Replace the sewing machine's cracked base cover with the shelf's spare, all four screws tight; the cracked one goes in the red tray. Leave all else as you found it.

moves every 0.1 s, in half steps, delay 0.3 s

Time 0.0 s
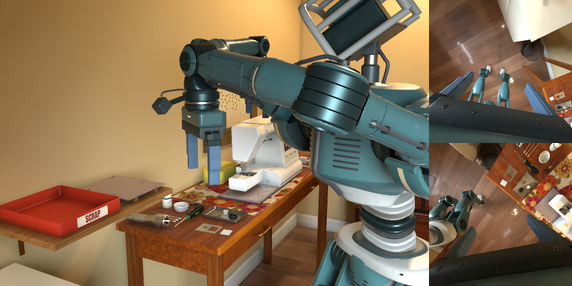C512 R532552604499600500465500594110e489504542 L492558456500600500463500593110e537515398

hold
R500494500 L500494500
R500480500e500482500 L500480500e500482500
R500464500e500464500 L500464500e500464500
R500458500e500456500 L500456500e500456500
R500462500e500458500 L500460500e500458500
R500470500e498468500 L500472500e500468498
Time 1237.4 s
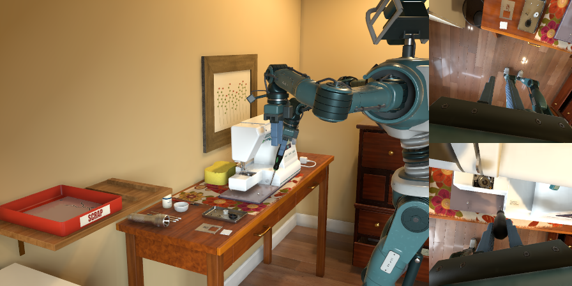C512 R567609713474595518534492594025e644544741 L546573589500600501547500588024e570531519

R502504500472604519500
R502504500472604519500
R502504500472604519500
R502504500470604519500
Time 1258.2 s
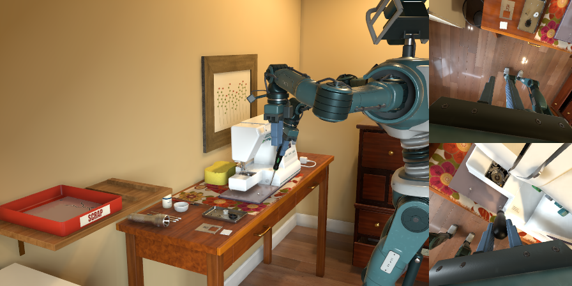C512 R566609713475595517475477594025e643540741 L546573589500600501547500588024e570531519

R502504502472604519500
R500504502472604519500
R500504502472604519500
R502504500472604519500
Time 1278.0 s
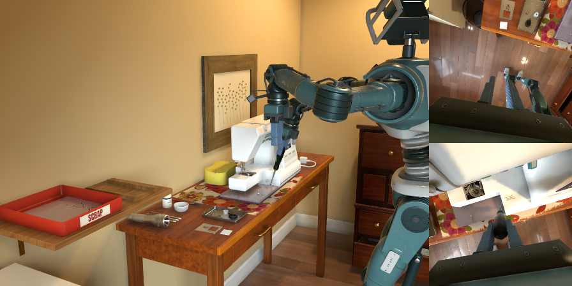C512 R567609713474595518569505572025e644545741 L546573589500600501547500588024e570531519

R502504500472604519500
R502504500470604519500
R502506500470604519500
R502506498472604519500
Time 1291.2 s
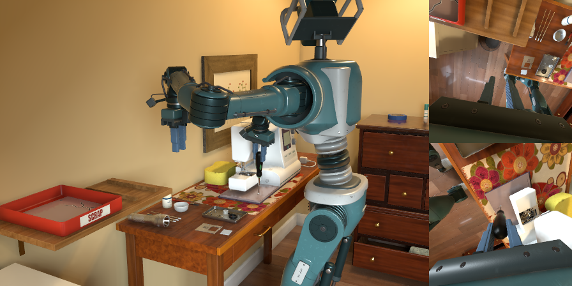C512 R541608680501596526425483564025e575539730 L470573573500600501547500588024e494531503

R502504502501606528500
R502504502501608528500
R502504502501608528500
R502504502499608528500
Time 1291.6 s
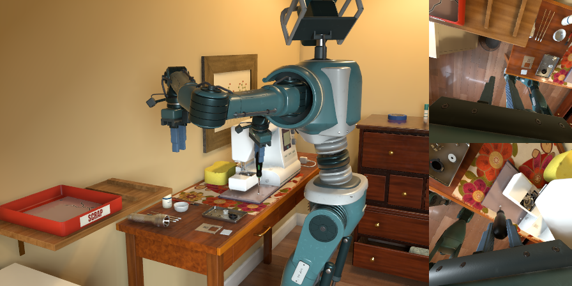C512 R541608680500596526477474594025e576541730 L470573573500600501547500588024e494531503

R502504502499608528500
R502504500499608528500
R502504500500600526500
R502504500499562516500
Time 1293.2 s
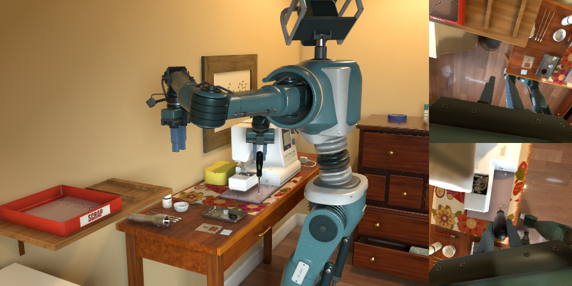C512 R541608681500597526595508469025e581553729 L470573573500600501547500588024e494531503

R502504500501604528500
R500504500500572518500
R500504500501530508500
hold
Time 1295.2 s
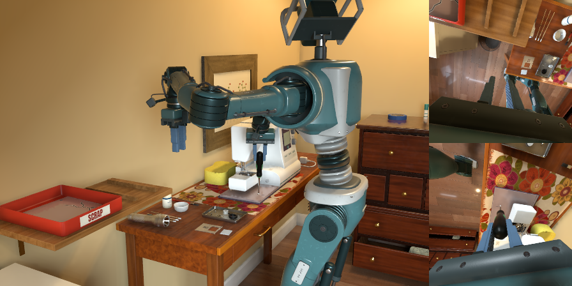C512 R541608680500597526402495518025e582555729 L470573573500600501547500588024e494531503

R500500500
R500496500502492496500
R502496500501456486500
R502498500500416476500
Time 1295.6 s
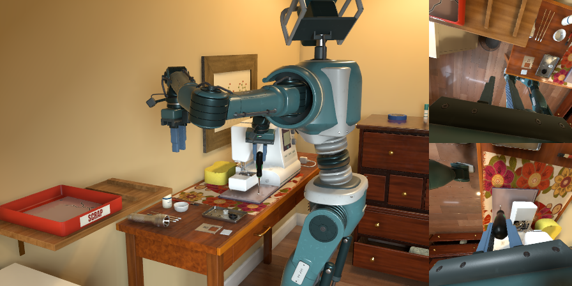C512 R541608680500597526402495521025e582555729 L470573573500600501547500588024e494531503

R500500500499398472500
R500500500497394472500
R502498500497394472500e494472505
R502498500497394472500
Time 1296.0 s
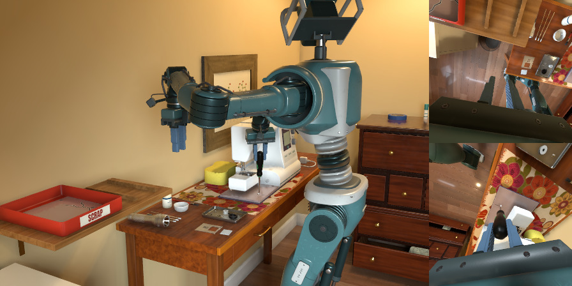C512 R541607680501596526405510469025e580552729 L470573573500600501547500588024e494531503

R500498502499394472500
R500500502499394472500
R500500500497394472500
R500498502497394472500e494472501
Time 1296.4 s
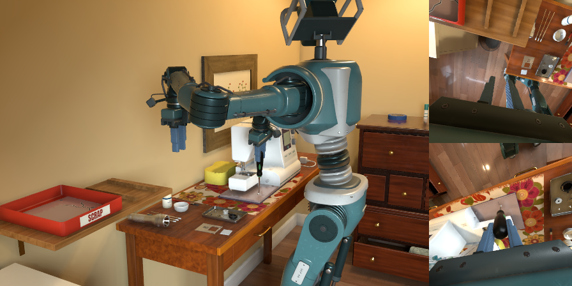C512 R542607680501597526460524412025e579547730 L470573573500600501547500588024e494531503

R500498502499394472500
R498498500499394470500
R498500500499394470500
R498500502499394472500
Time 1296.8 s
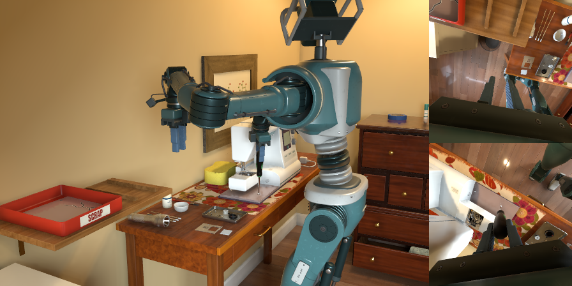C512 R542607680500597526540524411025e578542730 L470573573500600501547500588024e494531503

R498500502497394472500e494474499
R498498500497394470500
R498498498499394472500
R498500498499394472500
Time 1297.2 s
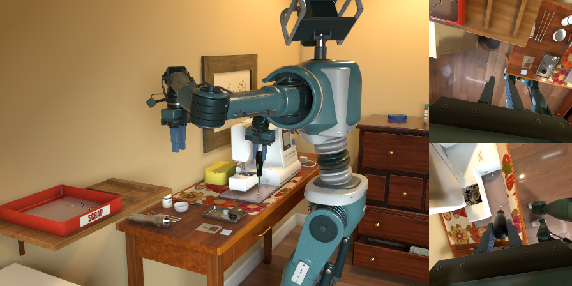C512 R541607681501597526595508469025e576537730 L470573573500600501547500588024e494531503

R498500500499394470500
R498500500499394470500e490474497
R500500498497394472500
R500500498499394472500
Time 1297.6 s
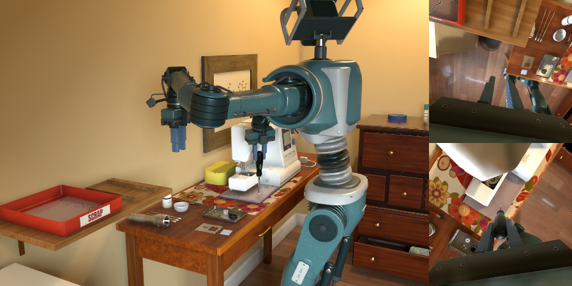C512 R541607680501597526588487546025e574533730 L470573573500600501547500588024e494531503

R500500498499394472500
R500500498499394470500
R500500498499394470500
R500500498499394470500e487476491
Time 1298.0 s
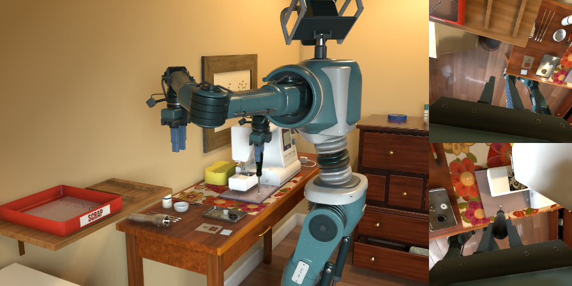C512 R541607680500597526524475594025e572529729 L470573573500600501547500588024e494531503

R500498498499394472500
R500498498500402474500
R500500500498438482500
hold
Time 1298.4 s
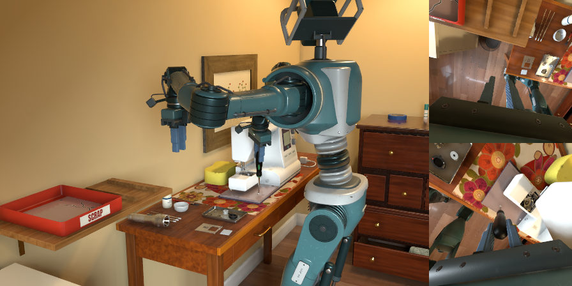C512 R541607680501597526445479580025e570524727 L470573573500600501547500588024e494531503

hold
hold
hold
hold
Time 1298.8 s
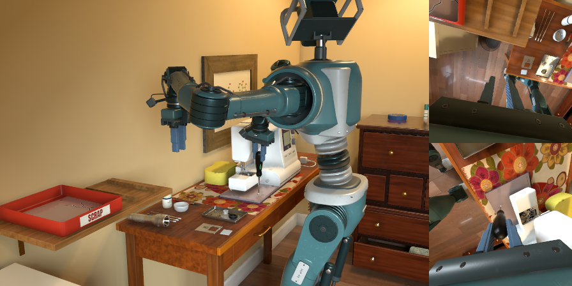C512 R541607680501597526424484563025e569523727 L470573573500600501547500588024e494531503

R500504500
R500506502500498500500
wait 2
R500504500501546512500
R500504502502590524500
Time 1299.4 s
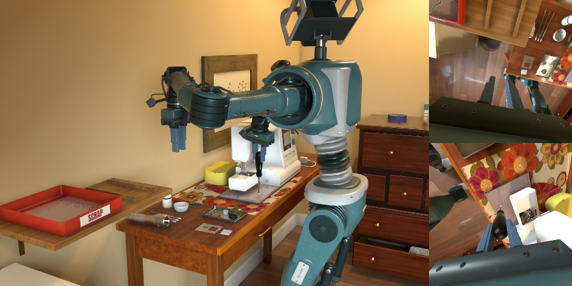C512 R541608680501597526423484562025e569523727 L470573573500600501547500588024e494531503

R500504502501606530500e509516507
R500504504501606530500
R500504504501606528500
R500504504501608528500
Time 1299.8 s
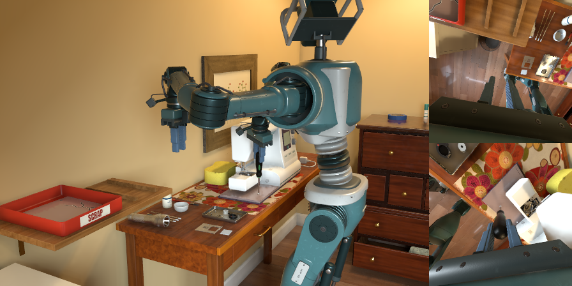C512 R541608680501596526467475591025e570526727 L470573573500600501547500588024e494531503

R500504504501608530500
R502504504501608530500
R502504502501608530500
R502504502501608530500e508516503
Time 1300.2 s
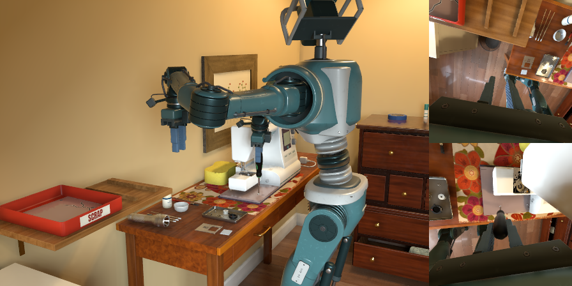C512 R541608680501597526547477585025e572531729 L470573573500600501547500588024e494531503

R502504502501606528500
R502504502501606528500
R502504502501608530500
R502504502501608530500
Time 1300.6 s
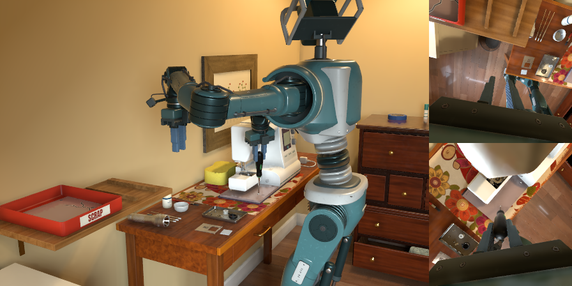C512 R541608680501596526597493524025e574535730 L470573573500600501547500588024e494531503

R502504502501608530500
R502504500501608530500e510522503
R502504500501608528500
R502504500501608528500
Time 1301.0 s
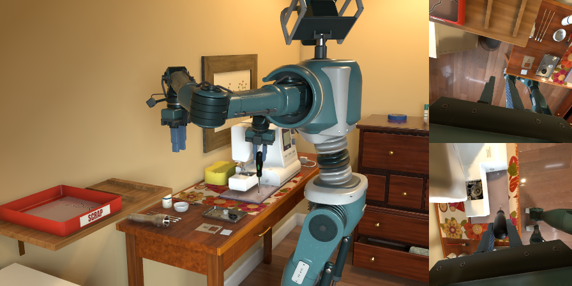C512 R541608680501597526589511456025e576539730 L470573573500600501547500588024e494531503

R502504500501608528500
R502504500501606530500e508520499
R500506500501608528500
R500504500501608528500
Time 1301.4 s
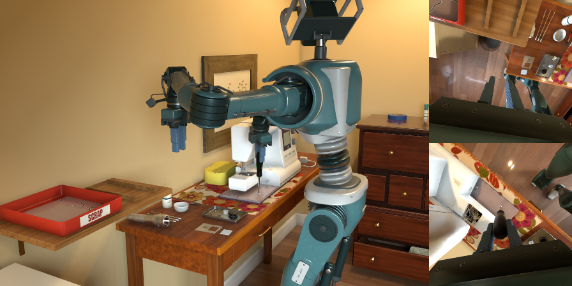C512 R541608680501597526526525407025e578544730 L470573573500600501547500588024e494531503

R500504500501608528500
R500504500501608528500
R500504500501608528500e508522497
R500504500501606528500
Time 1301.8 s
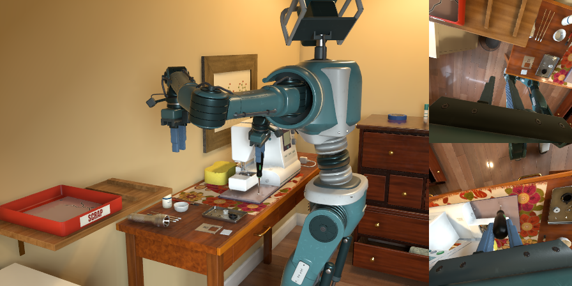C512 R541608680501597526438521424025e580550730 L470573573500600501547500588024e494531503

R500504500501606528500
R500504500500600526500
R500500500499564516500
R500496500500516504500
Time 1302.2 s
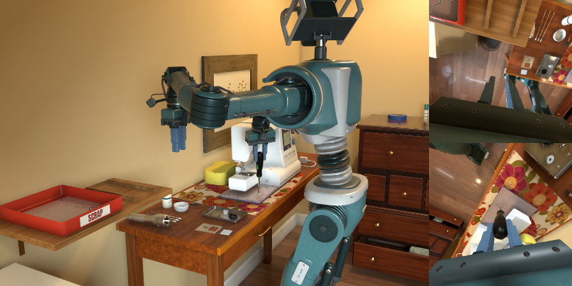C512 R541608680500597526402505482025e581554729 L470573573500600501547500588024e494531503

R500496500499460488500
R502498500498416476500e493470507
R502500502499398472500
R502498502499396472500
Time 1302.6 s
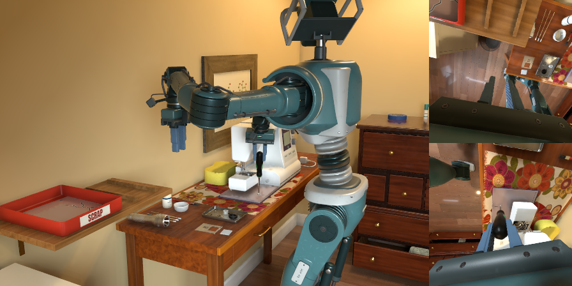C512 R541608680501597526400499507025e581557728 L470573573500600501547500588024e494531503

R502498500499394470500
R500500500499394470500
R500500502497394472500
R500498502497394472500e496472504
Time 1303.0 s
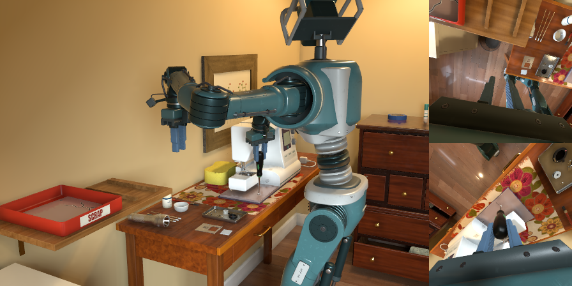C512 R542607680501597526426518435025e580551729 L470573573500600501547500588024e494531503

R500498502497394472500
R498500500499394472500
R498500502499394472500
R498498502497394472500
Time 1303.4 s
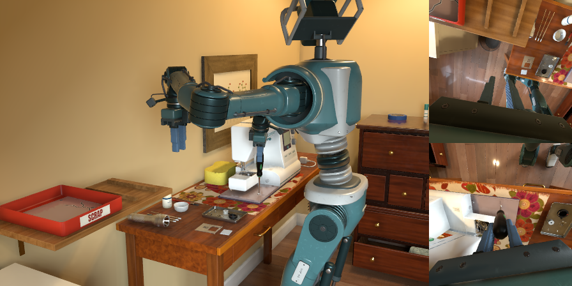C512 R542607680501597526500526403025e579545730 L470573573500600501547500588024e494531503

R500498502497394470500e492474499
R500500500499394472500
R498500500499394472500
R498498500499394470500
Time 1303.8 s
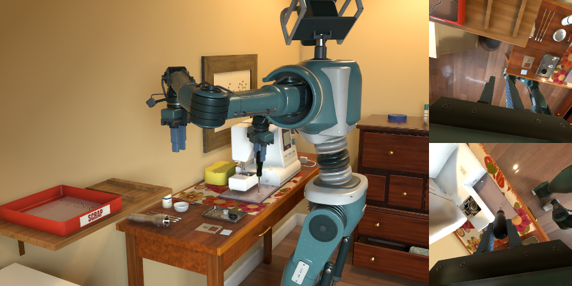C512 R541607681501597526566519427025e578542730 L470573573500600500547500588024e494531503

R498498500499394470500
R498500498497394472500e489476495
R498500498497394472500
R498500500499394472500
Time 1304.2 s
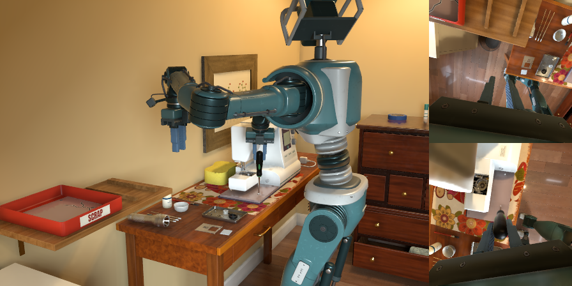C512 R541607681501597526600497508025e575537730 L470573573500600501547500588024e494531503

R498500500499394472500
R498500498499394470500
R498498498499394470500e485476491
R500500498499394472500
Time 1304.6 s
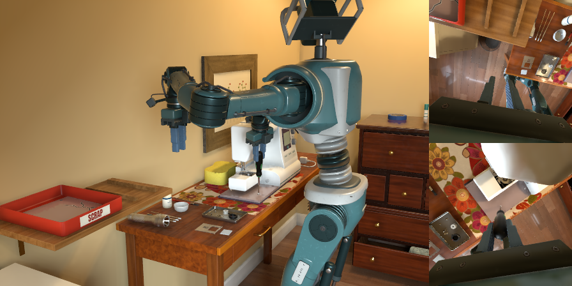C512 R541607680500597526561479576025e574532729 L470573573500600501547500588024e494531503

R502500498499394472500
R502500498499394470500
R500500498499394470500
R500500498500402474500e489474493
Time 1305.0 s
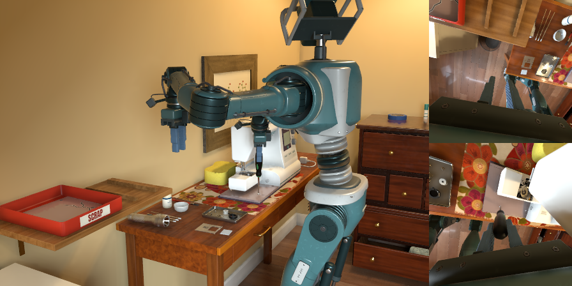C512 R540608680500597526483475595025e571527728 L470573573500600501547500588024e494531503

R500502500499438484500
R500506502499478494500
R500506502
hold
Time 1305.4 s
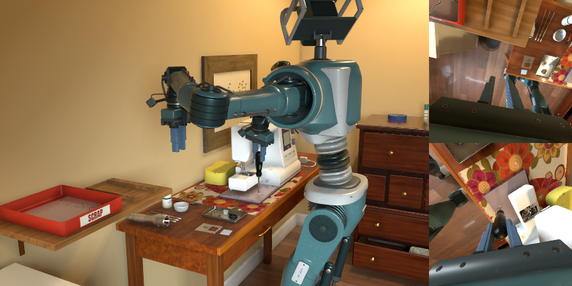C512 R541608680501597526426483565025e570524727 L470573573500600501547500588024e494531503

hold
R500504502501544512500
R500504502500590524500
R500504502501606530500
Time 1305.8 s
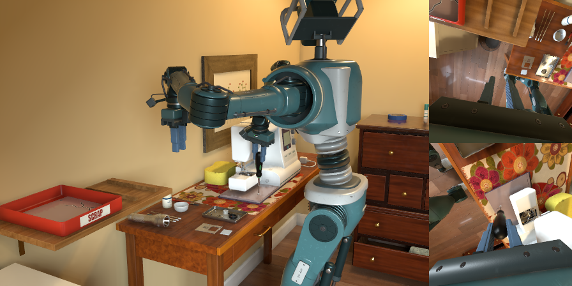C512 R541608680501597526423484562025e569523727 L470573573500600501547500588024e494531503

R500504502501608530500
R500504504501608530500
R500504504499608530500
R500504504501608530500e511520505
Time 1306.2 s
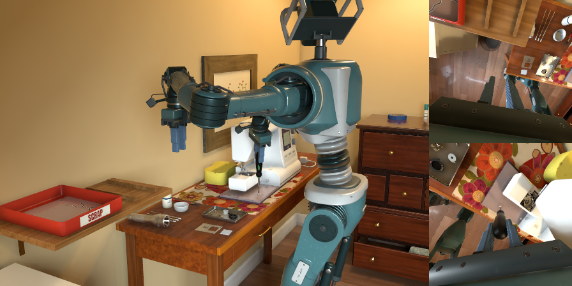C512 R541608680501596527487474596025e571528728 L470573573500600501547500588024e494531503

R502504502501610530500
R502504502501610530500
R502504504501608530500
R502504504499608530500
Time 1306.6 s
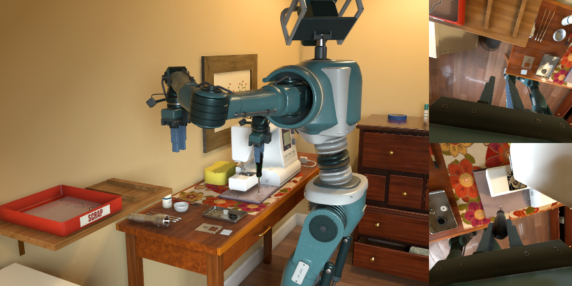C512 R541608680501596526556478580025e573532729 L470573573500600501547500588024e494531503

R502504502501608530500e512522505
R502504502501608530500
R502504502501608530500
R502504502501608530500e510518503
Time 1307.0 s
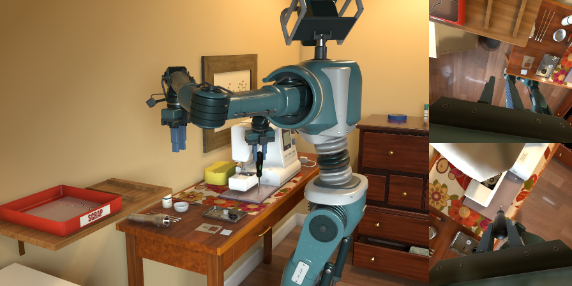C512 R541608680501596526600498504025e575538730 L470573573500600501547500588024e494531503

R502504500501608530500
R502504500501610530500
R502504500501610530500
R502504500501608530500
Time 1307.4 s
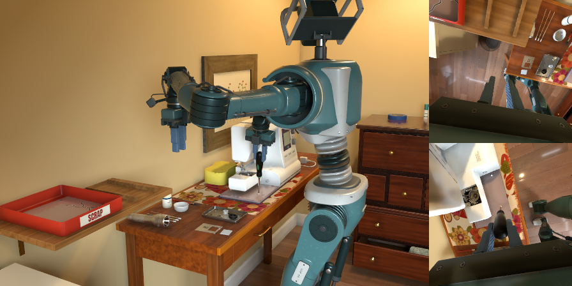C512 R541608680501596526571518432025e577542730 L470573573500600501547500588024e494531503

R502504500501608528500
R500504500501608528500e508522499
R500504500501608530500
R500504500501608530500
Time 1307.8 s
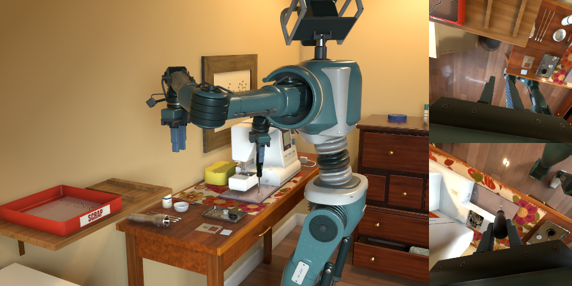C512 R542608680500596526506526404025e579546730 L470573573500600501547500588024e494531503

R500504500501608528500
R500504500501608528500e508524495
R500504500501608530500
R500504500501610530500
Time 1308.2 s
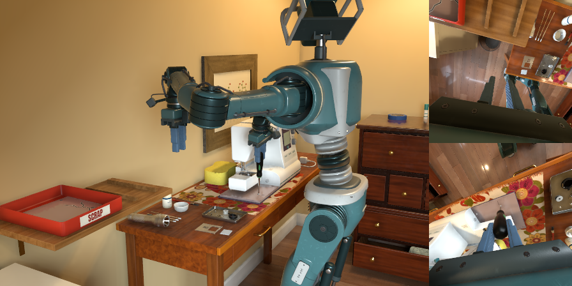C512 R541608680501597526424517438025e580553729 L470573573500600501547500588024e494531503

R498504502500602526500
R498500502499564516500e504510498
R500496502498516504500
R502496500499460490500
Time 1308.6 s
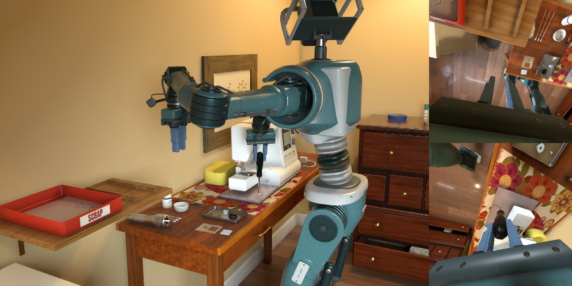C512 R541608680500596526401498510025e582558728 L470573573500600501547500588024e494531503

R502498500500418478500e489466507
R502498500499398472500e483452508
R500498500499394470500
R502500502499394470500
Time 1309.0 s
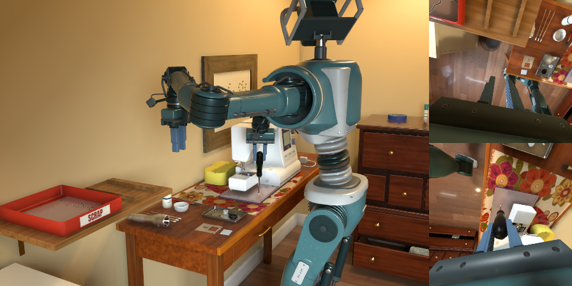C512 R541608680500597526401504488025e581555729 L470573573500600501547500588024e494531503

R502500502497394472500
R500498502497394472500e494472503
R500498502499394472500
R500498500499394472500
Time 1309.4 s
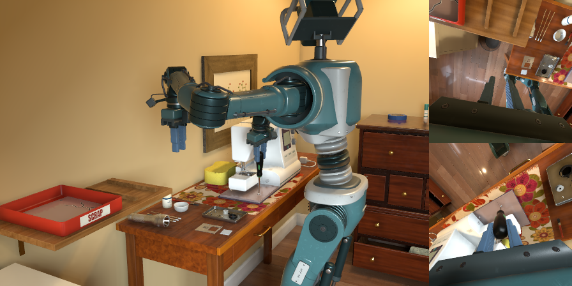C512 R541608680501597526442521421025e579548730 L470573573500600501547500588024e494531503

R500500500497394472500
R500500502499394470500e492472503
R498498502499394470500
R498498500499396472500
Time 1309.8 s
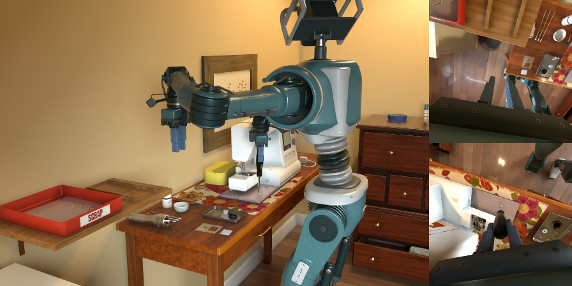C512 R541607680500597526510526404025e578544730 L470573573500600501547500588024e494531503

R498500500499394472500
R498500500497394472500
R498498500497394470500
R498498500499394470500
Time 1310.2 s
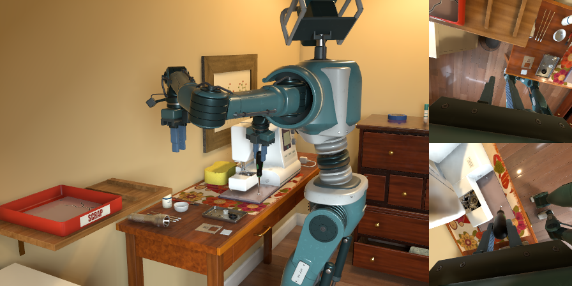C512 R541607680501597526580515442025e576539730 L470573573500600501547500588024e494531503

R498500500499394472500
R498500500499394472500
R498500500499394472500
R498500498499394470500
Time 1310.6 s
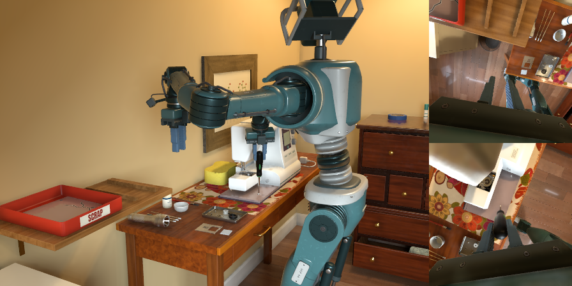C512 R541607680501597526596492528025e575534730 L470573573500600501547500588024e494531503

R500500498499394470500
R500500498499394470500
R500500498497394472500
R500500498497394472500e489476491
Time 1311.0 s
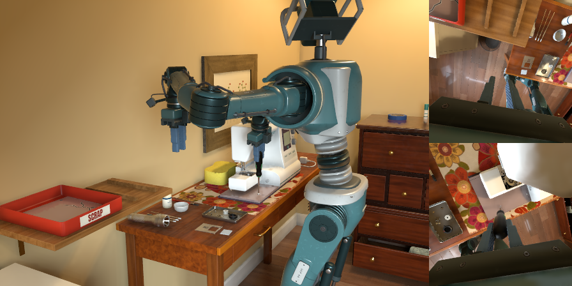C512 R541608680501597526543476587025e573531729 L470573573500600501547500588024e494531503

R500498498499394472500
R500498498499394470500
R502500498499402472500
R500504500501438484500
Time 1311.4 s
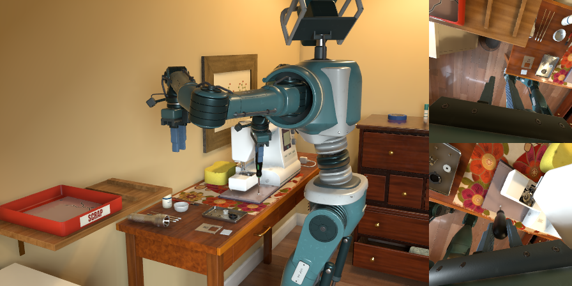C512 R540608680500597526473475593025e571527728 L470573573500600501547500588024e494531503

R500508502
hold
R500504502500500500500
hold
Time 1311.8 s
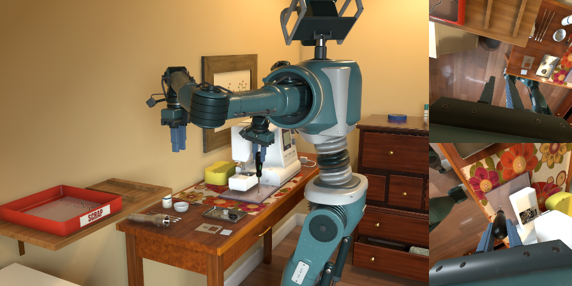C512 R541608680501597526423484562025e569524727 L470573573500600501547500588024e494531503

hold
R500504502499546512500
R500504502500590524500
R500504502501606530500
R500504502501608530500e511522507
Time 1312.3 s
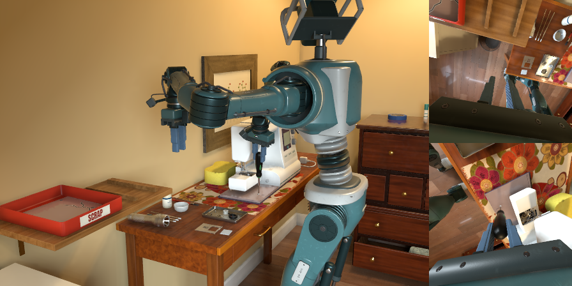C512 R541608680501597526426483565025e570525727 L470573573500600501547500588024e494531503

R500504504501608530500
R500504504501608530500
R502504504501610530500
R502504504501610530500e511518505
